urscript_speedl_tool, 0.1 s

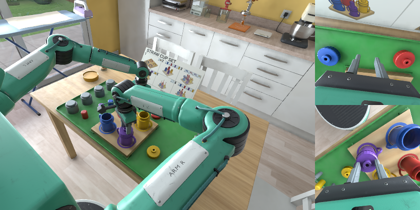R -82 596 487, 0 100 0, -55 0 83, 40. L -35 666 766, 1 100 -1, 79 -1 -61, 40. Base. Camera 721, 7 67 74, 99 -10 0

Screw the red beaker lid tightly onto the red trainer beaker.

speedl(in_tool([0.000, 0.000, 0.000, 0.00, 0.00, 0.00]), a=5) # right
rq_move(162) # right
speedl(in_tool([0.000, 0.000, 0.000, 0.00, 0.00, 0.00]), a=5) # left
rq_move(163) # left
set_base([0.000, 0.000, 0.00])
